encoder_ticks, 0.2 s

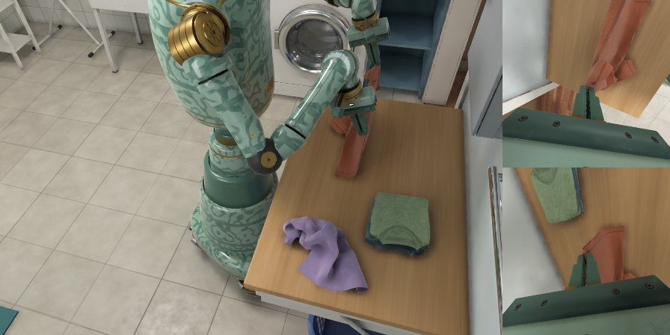R joints 35 20 -42 119 144 145 82, 439 -121 995, 37 0 -93, -93 0 -37, 4. L joints 59 30 -58 121 101 -139 33, 442 120 1057, 35 -1 -94, -94 0 -35, 3. Torso joints 412. Base. Camera 438 -1022 1790, -24 64 -73, 96 28 -6
2445,2271,1566,3405,3688,3698,2984,4,2716,2387,1389,3421,3197,465,2425,3,412,0,0,2048

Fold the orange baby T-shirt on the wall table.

2506,2292,1541,3431,3690,3770,2977,6,2781,2396,1373,3436,3271,443,2477,0,389,0,0,2048
